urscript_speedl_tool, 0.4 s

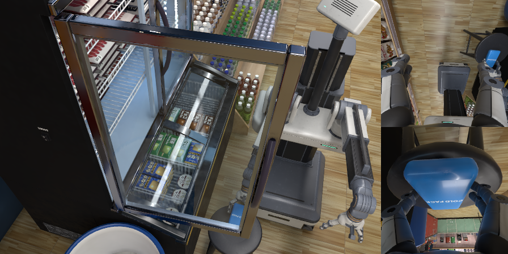R 272 1778 887, -19 84 -50, 94 1 -34, 98, tips 0 -59 146, 12 55 146, -12 57 147. L 618 1374 607, 0 100 0, -95 0 30, 126, tips 0 75 145, 12 -74 147, -12 -74 147. Camera 2251, 0 76 65, 100 0 0

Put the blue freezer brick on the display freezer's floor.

speedl(in_tool([0.000, 0.000, 0.000, 0.00, 0.00, 0.00]), a=5) # right
rq_move(110) # right
set_thumb([0.000, 0.035, 0.000]) # right
set_index([0.000, -0.034, 0.000]) # right
set_middle([0.000, -0.030, 0.000]) # right
speedl(in_tool([0.000, 0.000, 0.000, 0.00, 0.00, 0.00]), a=5) # left
rq_move(0) # left
set_thumb([0.000, 0.000, 0.000]) # left
set_index([0.000, 0.000, 0.000]) # left
set_middle([0.000, 0.000, 0.000]) # left
